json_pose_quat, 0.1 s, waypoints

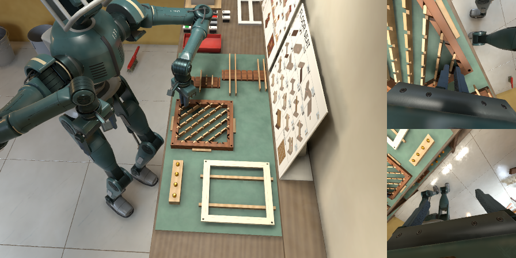R 360 -298 1188, 0 0 -100, 0 -100 0, 110. L 347 168 910, 0 1 -100, -96 27 0, 14. Base. Camera 972 -673 2057, -35 51 -79, 84 55 -2
{"right": {"position": [0.360, -0.298, 1.188], "rotation": [0.000, -1.000, 0.001, 0.000], "gripper": 0.110}, "left": {"position": [0.347, 0.168, 0.910], "rotation": [0.003, -0.605, 0.796, 0.003], "gripper": 0.014}, "base": [0.000, 0.000, 0.000]}

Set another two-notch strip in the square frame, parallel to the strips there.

{"right": {"position": [0.360, -0.297, 1.188]}, "left": {"position": [0.347, 0.179, 0.915], "rotation": [0.005, -0.607, 0.795, 0.002], "gripper": 0.018}}
